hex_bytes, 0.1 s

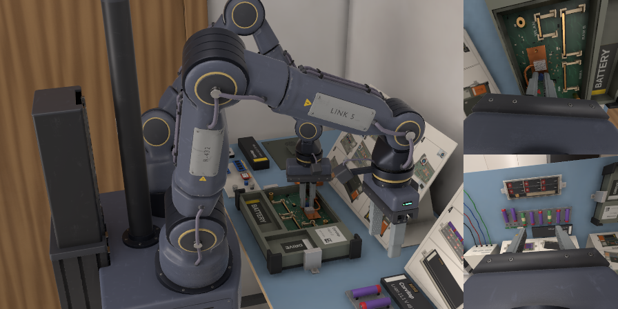R 254 602 848, 0 100 0, -25 0 97, 60. L 176 802 1306, 0 100 0, -100 0 1, 11. Base. Camera 845, -1 45 89, 100 3 0

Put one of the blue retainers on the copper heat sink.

800800800800800800740800800800800800800C43800800800
